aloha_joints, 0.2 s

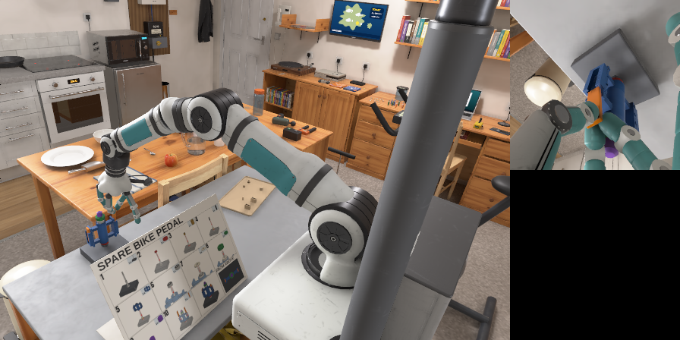R joints -5 60 62 1 46 -84, 801 73 1032, 21 3 -98, 2 100 4, 4, tips 0 -8 147, 89 -29 145, 7 9 147, -6 8 147, -89 -29 145. Torso joints 852. Base. Camera -119 563 1721, 52 -71 -47, -78 -62 7
[-0.093, 1.049, 1.081, 0.016, 0.797, -1.462, 0.02, 0.000, -0.008, 0.147, 0.089, -0.029, 0.145, 0.007, 0.009, 0.147, -0.006, 0.008, 0.147, -0.089, -0.029, 0.145, 0.852, 0.000, 0.000, 0.000]

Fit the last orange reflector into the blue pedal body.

[-0.096, 1.157, 0.878, 0.001, 0.983, -1.449, 0.00, 0.000, -0.001, 0.143, 0.090, -0.029, 0.145, 0.002, 0.003, 0.143, 0.000, 0.002, 0.143, -0.090, -0.029, 0.145, 0.852, 0.000, 0.000, 0.000]
